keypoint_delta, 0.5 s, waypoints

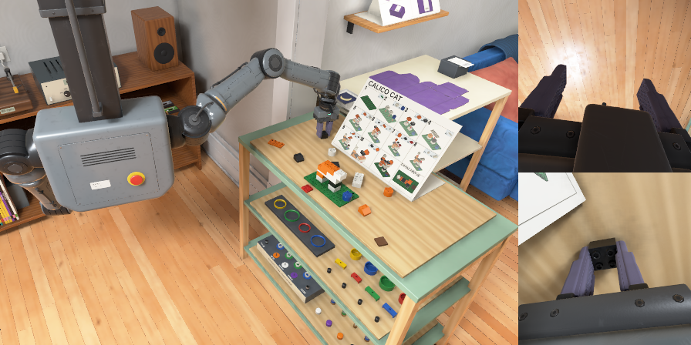R 297 944 1459, 0 100 0, -95 0 -32, 30. L -738 1153 1402, 0 100 0, 95 0 31, 94. Base. Camera 1755, 2 62 78, 100 -2 0

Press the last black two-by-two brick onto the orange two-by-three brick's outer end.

R496447479489500496511500502 L500500500
